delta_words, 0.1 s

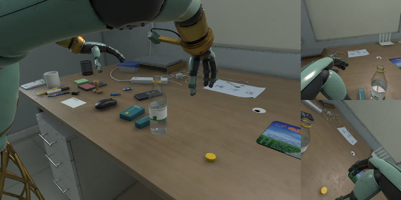R 117 177 481, -1 100 0, 67 1 74, 61, tips 13 3 105, 20 77 105, 5 76 105. L -133 164 687, 60 76 -26, -49 8 -87, 81, tips 13 21 97, 18 -99 99, 3 -100 99. Camera 421, -2 40 92, 100 4 0

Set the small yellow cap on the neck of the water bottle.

R right 16 down 35 away 8 tipaway 0 open 1t500500500i500499501m500500500 L right 13 down 25 away 6 tipnear 4 ccw 2 tipright 8t500501500i500499500m500499500
